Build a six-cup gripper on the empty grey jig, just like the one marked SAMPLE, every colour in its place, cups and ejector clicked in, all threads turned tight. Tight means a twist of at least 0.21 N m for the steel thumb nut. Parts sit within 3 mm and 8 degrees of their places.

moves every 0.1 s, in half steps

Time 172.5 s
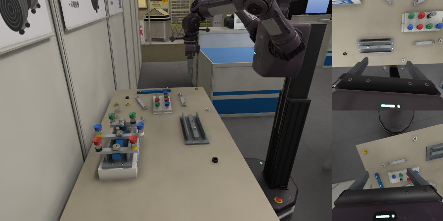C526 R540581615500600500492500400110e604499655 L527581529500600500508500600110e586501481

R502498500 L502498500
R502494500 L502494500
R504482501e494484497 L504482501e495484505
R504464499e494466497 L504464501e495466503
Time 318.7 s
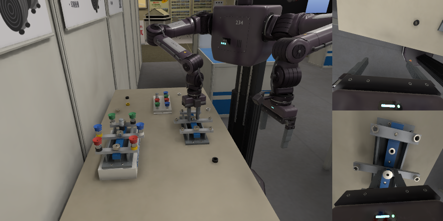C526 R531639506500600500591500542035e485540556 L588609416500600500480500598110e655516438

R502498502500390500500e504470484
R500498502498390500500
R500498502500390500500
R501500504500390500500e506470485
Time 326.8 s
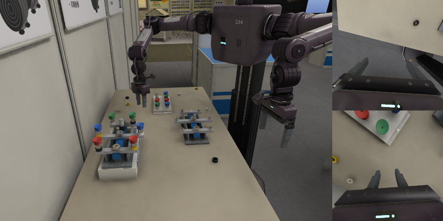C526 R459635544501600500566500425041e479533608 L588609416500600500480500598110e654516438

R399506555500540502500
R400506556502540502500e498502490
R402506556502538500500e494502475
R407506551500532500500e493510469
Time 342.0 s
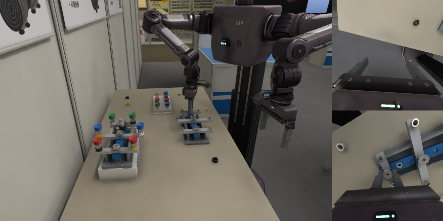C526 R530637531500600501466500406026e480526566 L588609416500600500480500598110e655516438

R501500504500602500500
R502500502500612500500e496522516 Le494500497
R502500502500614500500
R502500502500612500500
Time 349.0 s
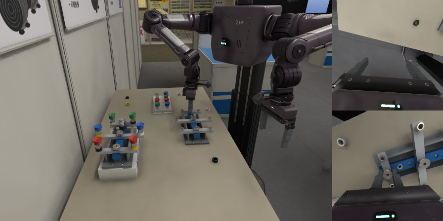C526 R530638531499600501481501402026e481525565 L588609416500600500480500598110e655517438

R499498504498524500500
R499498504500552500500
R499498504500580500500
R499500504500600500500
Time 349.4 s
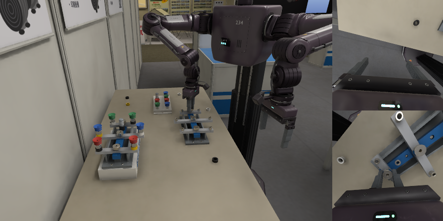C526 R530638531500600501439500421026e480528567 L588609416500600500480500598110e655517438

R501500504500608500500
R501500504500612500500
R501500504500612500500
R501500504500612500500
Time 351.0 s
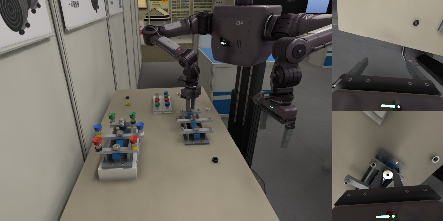C526 R530638531500600499581501559026e478543577 L588609416500600500480500598110e655517438

R502500502500614500500e499494494
R502500502500612500500
R502500502500612500500e499510504
R500500502500610500500
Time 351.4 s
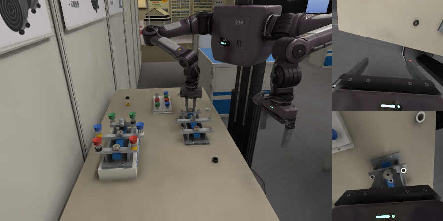C526 R530638531499600500597501478026e479544577 L588609416500600500480500598110e655517438

R500500502500596500500
R500500502500578500500
R500500502500548500500
hold
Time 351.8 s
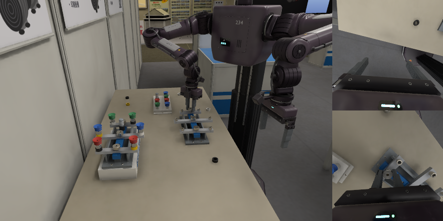C526 R530638531499600500576501435026e479547578 L588609416500600500480500598110e655517438

hold
R500500502500500500510
R500500502500500500509
hold
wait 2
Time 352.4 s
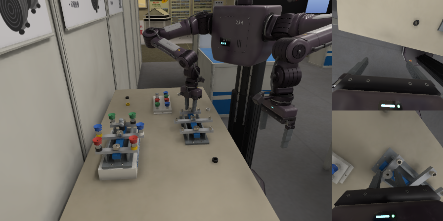C526 R530638531499600500576501435035e479547578 L588609416500600500480500598110e655517438

hold
R501498504498498500500
R501498504498476500500e498490500
R502500502500448500500
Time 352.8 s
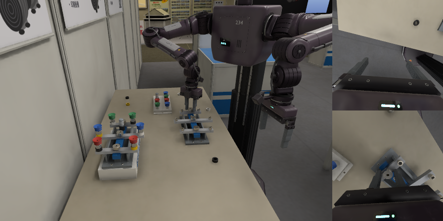C526 R530638531499600500584500445035e479546579 L588609416500600500480500598110e655517438

R500500502500422500500
R500500502500400500500e497482493
R500498502500390500500
R500498502500388500500
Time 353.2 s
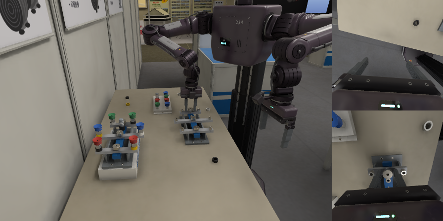C526 R530638531500600500598500518035e478543577 L588609416500600500480500598110e655517438

R502498502500388500500
R501498504500388500500e498478490
R501500504500388500500
R500500502500388500500
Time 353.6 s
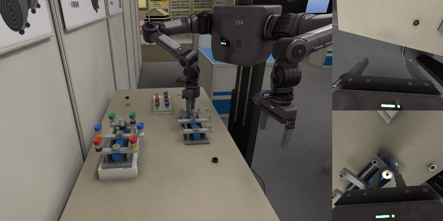C526 R530638531500600500551500586035e478539575 L588609416500600500480500598110e655517438

R500498502500388500500e498478490
R500498502500388500500
R502500502500388498500e500476486
R499500504500388498500
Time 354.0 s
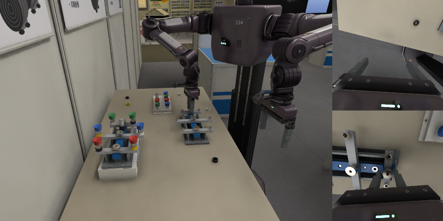C526 R530638531501600501468500595035e479534572 L588609416500600500480500598110e655517438

R499498504498386500500
R502498502498388500500e502478484
R502500502500388500500
R500500502500388500500
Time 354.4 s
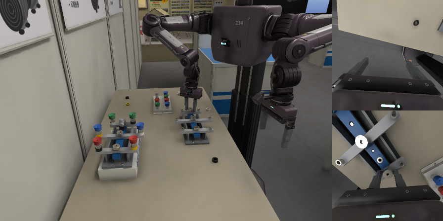C526 R530638531500600501407500538035e479530568 L588609416500600500480500598110e655517438

R500498502500388500500e507474481
R499498504500388498500e503486492 Le492490499
R499498504500388498500
R499500504498388500500e503492492
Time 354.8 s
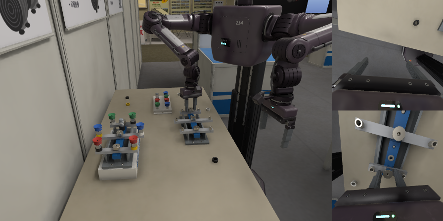C526 R530638531500600501411501454035e480526566 L588609416500600500480500598110e654516438

R500500502498388500500e500504500
R500500502500390500500
R500500502500404500500e500500498
R500498500500422500500e497512506
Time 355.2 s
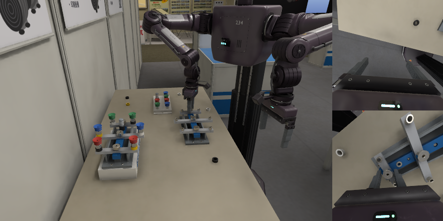C526 R530638531499600501468501405035e480526565 L588609416500600500480500598110e654516438

R500500502500454500500
R499500504500484500500
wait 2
R501498504500500500465
hold
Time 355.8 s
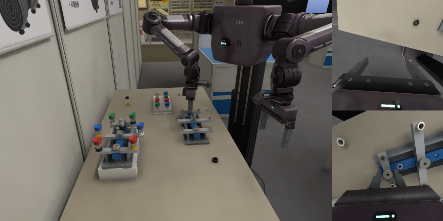C526 R530638531499600501482501402035e480527566 L588609416500600500480500598110e654516438

R500500502
R500500502
hold
hold
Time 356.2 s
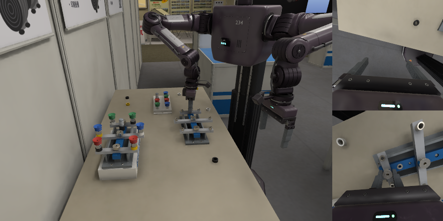C526 R530638531499600501481501402026e480527566 L588609416500600500480500598110e654516438

R501500504500502500500
R501500504500524500500
R501500504500552500500
R501500504500578500500
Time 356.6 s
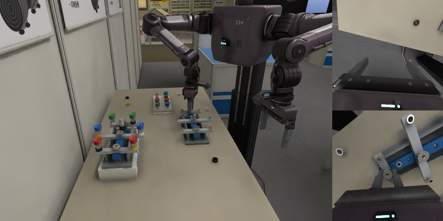C526 R530638531499600501455501410026e480528567 L588609416500600500480500598110e654516438

R502500502500600500500
R502500502500610500500
R502500502498612500500
R502500502498612500500e495518517
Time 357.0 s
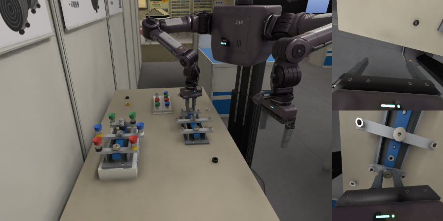C526 R530638531500600501404500473026e479534571 L588609416500600500480500598110e654516438

R502500502500612500500
R502500502500612500500
R502500502500614500500
R500500502500614500500e500516510
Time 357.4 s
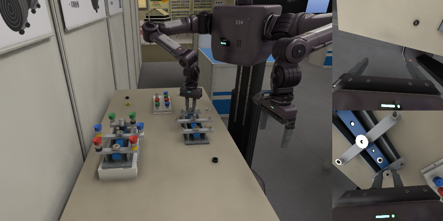C526 R530638531501600500417500555026e478538574 L588609416500600500480500598110e654516438

R500500502500612500500
R500500502500612500500
R500500502500612500500
R500500502500612500500e503516507
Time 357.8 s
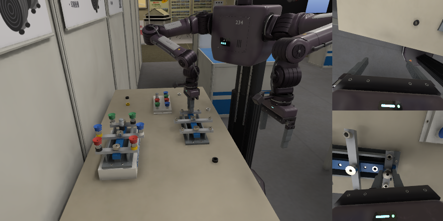C526 R530638531501600500487501599026e478542577 L588609416500600500480500598110e654516438

R500500502500614500500
R500500502500614500500e501496496
R499500504500612500500
R499500504500612500500e502506500
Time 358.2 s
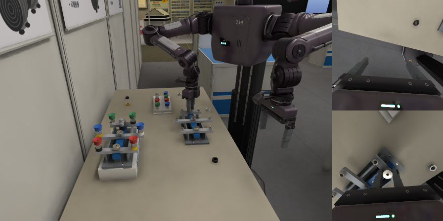C526 R530638531500600499567501574026e478543578 L588609416500600500480500598110e654516438

R499500504500612500500e501494492
R499500504500612500500e502492490
R499500504500614500500
R499500504500614500500e503500494
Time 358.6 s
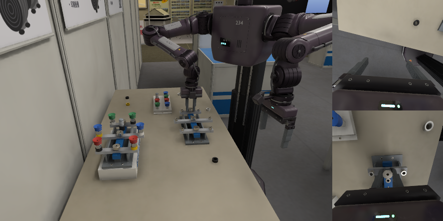C526 R530638531500600499600500497026e478544578 L588609416500600500480500598110e654516438

R501500504500612500500e502494490
R501500504500596500500
R501500504500576500500
R501500504500546500500
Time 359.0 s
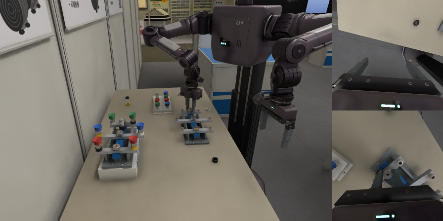C526 R530638531499600500580501440026e479544577 L588609416500600500480500598110e654516438

R501500504500518500500
hold
hold
R499500504500498498510
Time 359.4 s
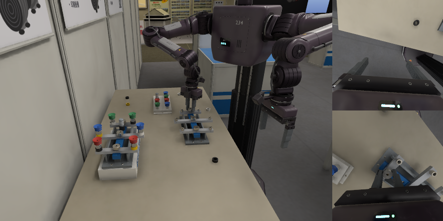C526 R530638531499600500575500434026e479545578 L588609416500600500480500598110e654516438

R499500504500498498509
R501500504500500500500
hold
hold
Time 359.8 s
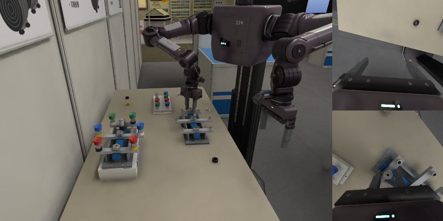C526 R530638531499600500575500434035e479545578 L588609416500600500480500598110e654516438

hold
R500498500500488500500
R500498500500462500500e499488492
R500500502500434500500
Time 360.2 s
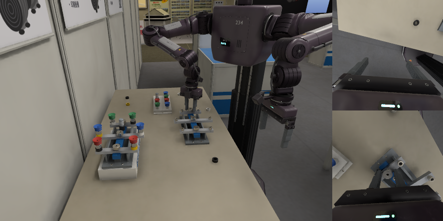C526 R530638531499600500587500450035e479544577 L588609416500600500480500598110e654516438

R500500502500410500500
R502498502500394500500e498480490
R499498504500388500500
R500500502500388500500
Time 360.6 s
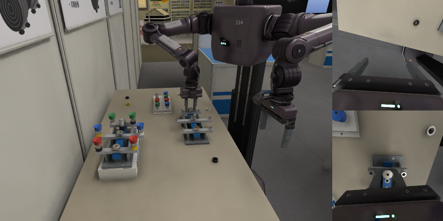C526 R530638531500600500596500527035e478540575 L588609416500600500480500598110e654516438

R502500502500388500500e500480488
R502498502500388500500
R500498502500388498500
R499500504500388498500e502476488
